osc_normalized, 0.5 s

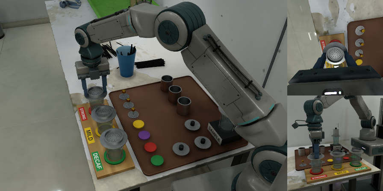R 593 359 118, 0 0 -100, 3 -100 0, 59. Camera -229 427 743, 74 -23 -63, -29 -96 2

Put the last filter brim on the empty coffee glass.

[-0.001, -0.005, 0.004, -0.001, 0.000, -0.013, -0.35]
